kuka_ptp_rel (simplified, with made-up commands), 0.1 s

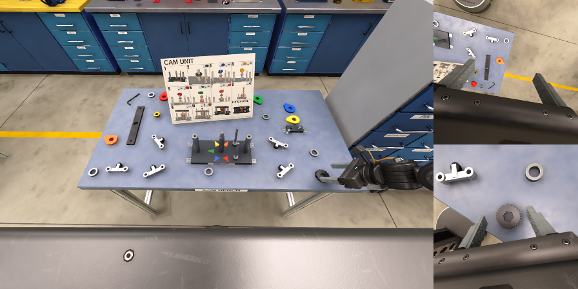R joints 87 85 -132 114 -18 -5 -115, 387 -450 903, 39 34 -85, 67 -74 1, 75. L joints -5 147 4 95 -78 56 107, 378 518 1389, 0 0 -100, 0 100 0, 110. Torso joints 843. Base. Head 0 57. Camera 119 0 1526, 54 0 -84, 0 -100 0

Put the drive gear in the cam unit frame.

R: PTP_REL {A1 -4.40, A2 -1.18, A3 3.08, A4 -1.47, A5 1.13, A6 0.45, A7 -0.83}
L: PTP_REL {A1 0.10, A2 0.09, A3 -0.06, A4 -0.04, A5 -0.08, A6 0.10, A7 -0.13}
